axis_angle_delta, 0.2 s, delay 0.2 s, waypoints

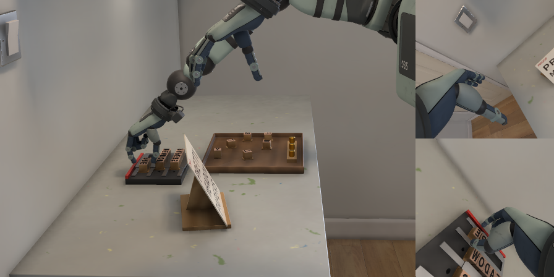R 672 -273 47, 1 -2 -100, 99 -15 1, 22, tips 13 16 104, 13 62 105, 6 37 55, -9 35 49. L 521 213 328, 0 0 -100, -100 0 0, 81, tips 13 10 103, 18 -89 104, 3 -89 105, -11 -90 102. Base. Camera 642 1304 540, -8 -96 -28, -100 9 -4

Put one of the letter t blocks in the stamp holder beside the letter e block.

right position: -5.3 -1.6 1.7; gripper: 2.5; thumb: -0.1 -0.4 0.0; index: 0.0 0.3 0.0; middle: -0.1 0.0 0.6; ring: 0.1 -0.1 0.4
left position: 0.0 0.0 0.0; rotation: 0.13 -0.99 -0.04 0.1
base: 0.1 0.0 0.0
